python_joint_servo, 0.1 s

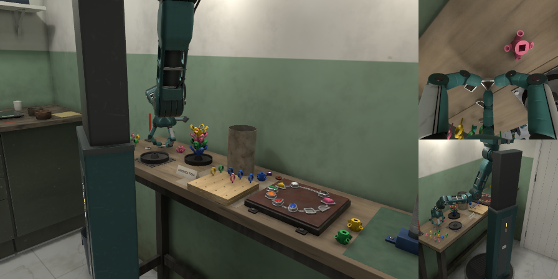R joints -82 16 80 -27 -65 -136, 183 436 866, 0 0 -100, -73 -69 0, 26, tips 0 -22 136, 18 11 136, -18 10 136. Torso joints 791. Base. Camera -209 -783 1254, 43 86 -27, 90 -44 3
arm.servo_j([-1.439, 0.276, 1.391, -0.465, -1.135, -2.376])
arm.gripper.move(0.026)
arm.move_thumb(0.000, -0.022, 0.136)
arm.move_index(0.018, 0.011, 0.136)
arm.move_middle(-0.018, 0.010, 0.136)
torso.move(0.791)
base.move(0.000, 0.000, 0.000)

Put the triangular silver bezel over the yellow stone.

arm.servo_j([-1.445, 0.270, 1.563, -0.514, -1.348, -2.326])
arm.gripper.move(0.011)
arm.move_thumb(0.000, -0.020, 0.135)
arm.move_index(0.015, 0.009, 0.135)
arm.move_middle(-0.016, 0.010, 0.135)
